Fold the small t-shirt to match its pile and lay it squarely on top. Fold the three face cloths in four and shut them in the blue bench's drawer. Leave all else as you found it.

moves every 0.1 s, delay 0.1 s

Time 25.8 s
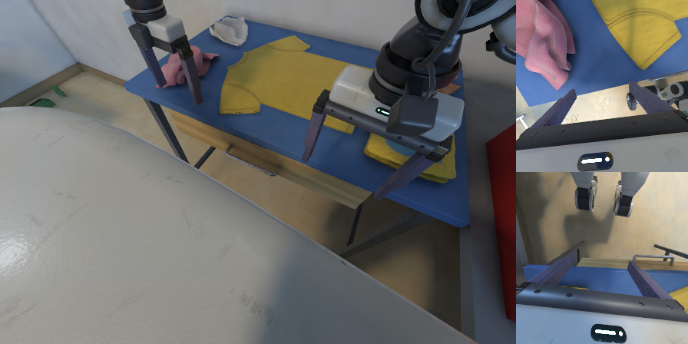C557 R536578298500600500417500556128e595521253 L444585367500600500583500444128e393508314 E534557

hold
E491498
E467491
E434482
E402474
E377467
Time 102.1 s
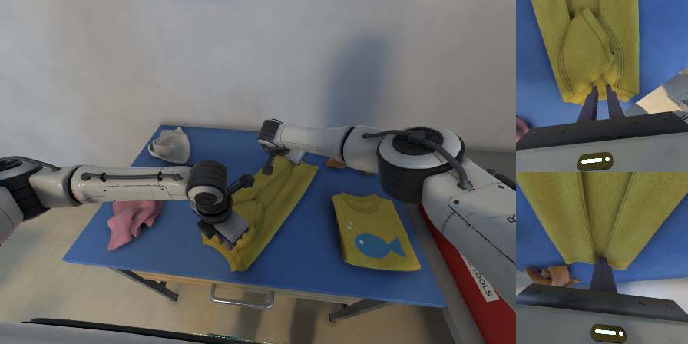C548 R531632381537580547421500562000e551549296 L477634302500600500579500439020e402564296 E506549

R490502509502491498500 L515502495500492500500
R490503508502491499500 L515502495500492500500e517502506
R491503508501492500500 L516502495500492500500
R491503507501492500500 L516502495499492500500
R491503506500492500500 L515502495499492500500
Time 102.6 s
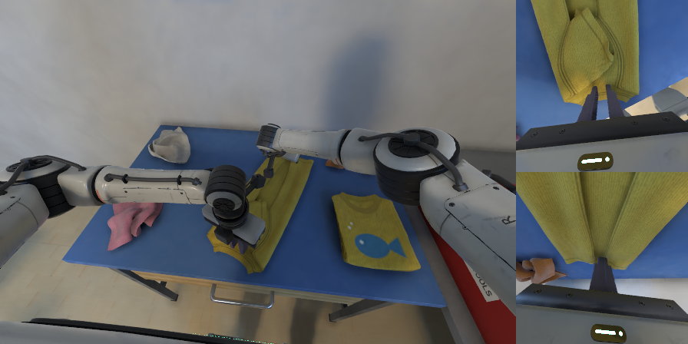C548 R526632386531577556413500549000e550550296 L486634300500600501587500451020e410566299 E506549

R491503505500492500500 L515502495500492501500
R490503504500492500500 L514502495500492501500
R489503503499492500500 L513502495500493500500
R489503502499493501500 L511502496500493500500
R488503502500493501500 L511503496499493500500
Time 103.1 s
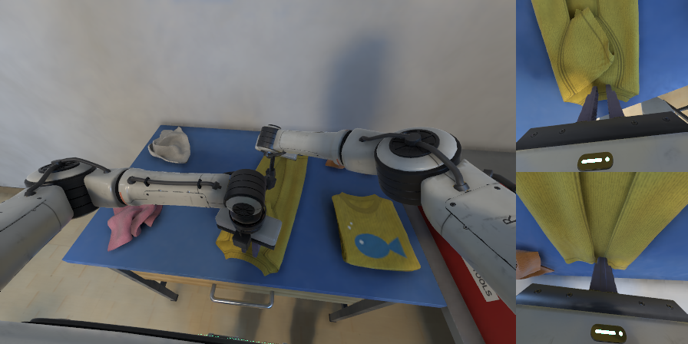C548 R521632388523576560407500536000e550549296 L493634297500600501593500464019e418569300 E506549

R489503501500493500500 L512502496499493500500
R489503500499493500500 L511502495500493500500
R490503500499493500500 L511503496500494500500
R490503500499494501500 L510502496500494500500
R491503499500494501500 L510502496499494500500
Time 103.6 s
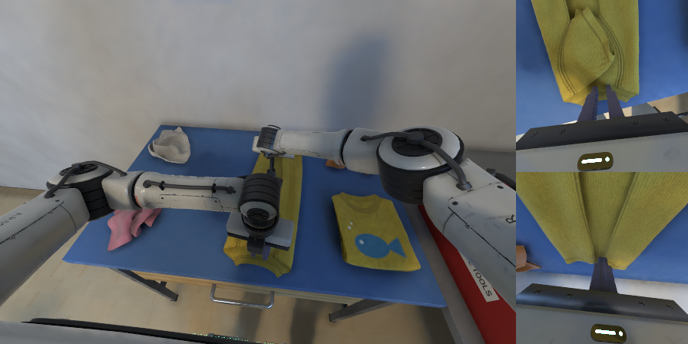C548 R516632389516576563403500524000e551549296 L499634295500600501597500476019e424571300 E506549

R491503499500494500500 L510502496499495500500
R492503498499495500500 L509502496500495501500
R493503498499496500500 L508502497500495501500
R496503498499497500500 L505502498
R498503499
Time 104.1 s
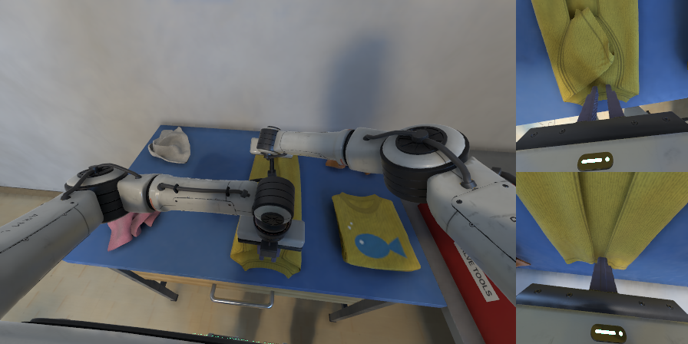C548 R512632389510576564401500515000e552548296 L504634294500600501599500486019e430572300 E506549

hold
hold
R500496497499501501500 L500496501499501500500
R501489495499502501500 L499489502499502500500
R503485496499502500500 L497486504500502500500
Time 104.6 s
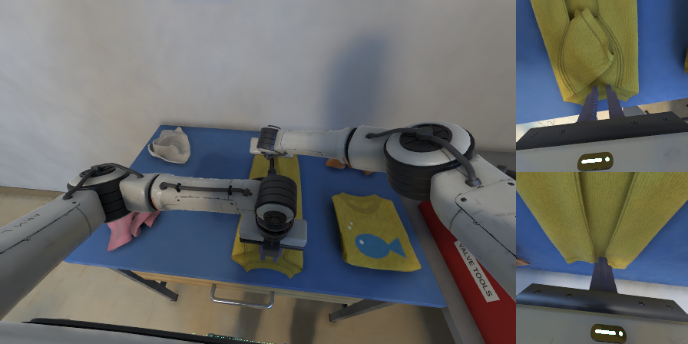C548 R512630387509577563401500515000e553548296 L505633293500600500599500485020e430572300 E506549

R504486495498503500510 L495486505500503500500
R506490494496507502507 L492488508501507500500
R508492493493511504509 L490490510501512500503
R510495492492513505500 L487492513501513499500
R510496492492513505503 L485493514501513499505
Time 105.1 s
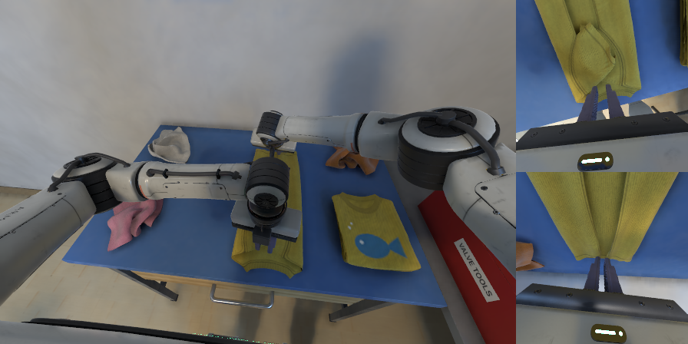C548 R515624384514582556404497528010e555543297 L501626298501600501596500472021e427568302 E506549

R510497492492513504500 L484494513502514499500
R510497491492513504504 L485493514502514499500
R509497491492514504500 L484493514501513500500
R510496492492514505504 L484494514501513500500
R510497491492513505500 L485494514502513499500e481488498
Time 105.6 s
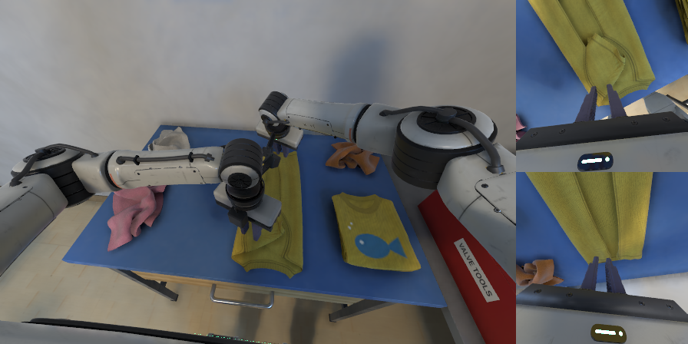C548 R520622380519590539414495552021e553542297 L492622305503600503586499449025e417563302 E506549

R510497491492513504504 L485493514502513499504
R509496491492513504500 L484493513501513499500
R508496492492513504505 L485494514501514499505
R508497492492513504500 L487495516502514500500
R506498492493513505500 L491496519502513499500
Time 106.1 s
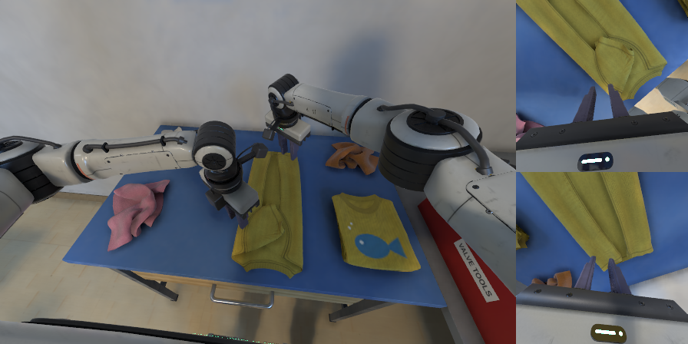C548 R525621375518596520430498571030e549543296 L484619313506600505570500428030e406558300 E506549

R504498493495514507500 L497498524501513498500
R502500493496514509503 L503500528501514497504
R500502494497514509500 L509501532502515496500
R499502495497514509500 L511502534502515496500
R497502494497514510500 L512503535502515496500
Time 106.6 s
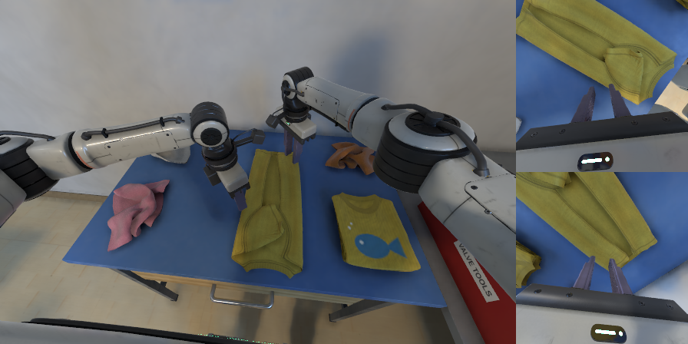C548 R526620371507599508451496587033e548543296 L485618327513599505549498413034e405556300 E506549

R498502495497515510503 L512503535502515496503
R498502495497515510500 L512503534502515496500
R497501495497514510500 L512503534502515495500
R498501495497514510500 L512503535502514495500
R497501495497514510504 L512503535502514496504
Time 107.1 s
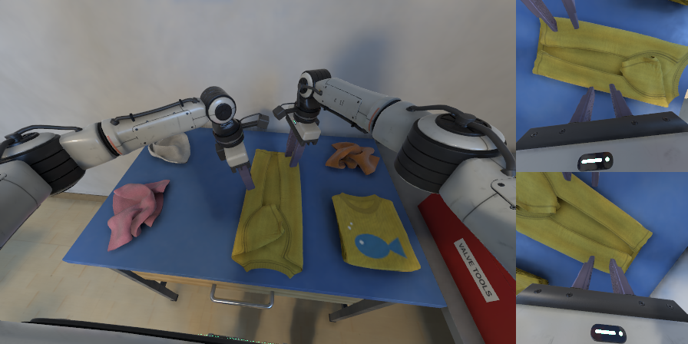C548 R525621368489599503478495597036e557544297 L491620346522598502522497403037e413556303 E506549

R498501495497514510500 L512503535502515496500
R497501495497514510500 L511502535502515496500
R498501496497514509500 L511502534502514496500
R497501496497513509500 L511502532502513496500
R499500497498509506500 L507502520502509497500
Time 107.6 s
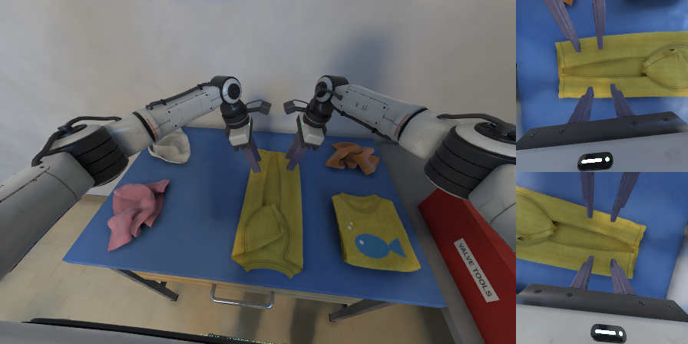C548 R524622366472596503505499600040e569547295 L498622365529596497495498400041e430555307 E506549

R500500499 L502501508
L499500502
hold
hold
B509500500
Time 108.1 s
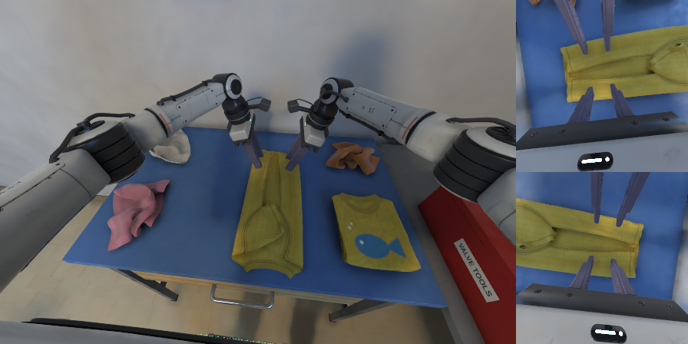C548 R523622366469595503511500599040e573548294 L499622368531595497489500401041e438554307 E506549

B523500500
R500502502 B537500500
B541500500
B535500500
B520500500
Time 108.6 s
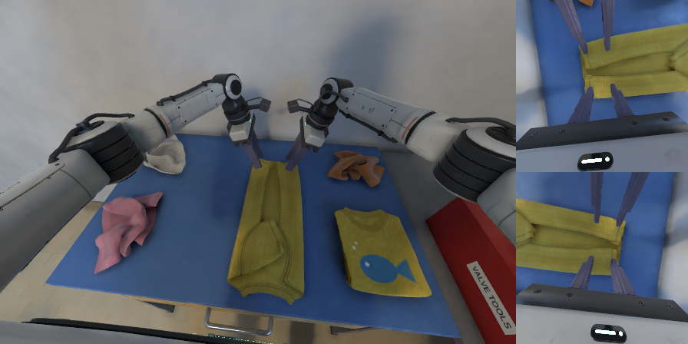C549 R523622365469595503511500599040e572548292 L499622368531595497490500401041e437554305 E506549

hold
hold
hold
hold
hold
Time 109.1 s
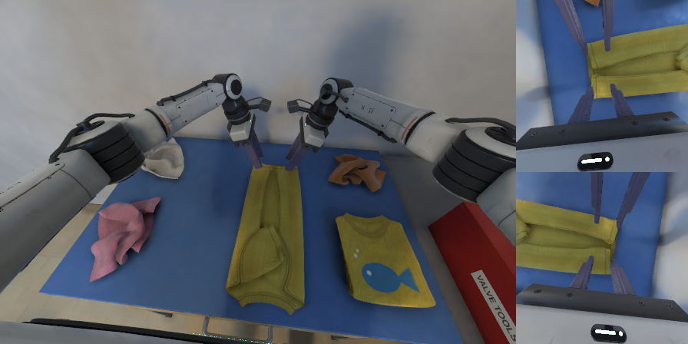C548 R523622366469595503511500599040e573548295 L499622368531595497490500401041e438554307 E506549

hold
R500501500500500500503 L500501500500500500503
R500505500 L500505500
R500509499 L501509499
R500510498 L501510498
R500510499 L501510498
